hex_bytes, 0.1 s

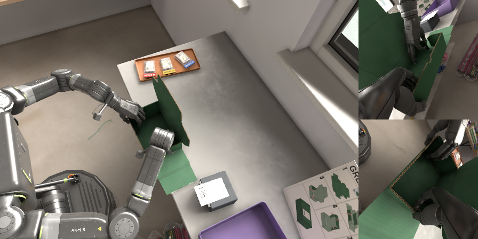R -24 1026 431, 39 90 -19, -36 34 87, 40, tips 20 44 124, 22 57 122, -2 142 112, -16 133 108, -28 100 105. L -195 1022 566, 7 100 -2, -98 7 20, 37, tips 14 -21 125, 21 -73 126, 4 -73 125, -13 -74 122, -27 -76 109. Base. Camera 1817, 1 87 50, 100 -1 0

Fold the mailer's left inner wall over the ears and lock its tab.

800800800800800800BEB80080080080080080080080080080080080080080080080C80382B800800800A4380E8007F8800800800800800800800800800800800800800800800
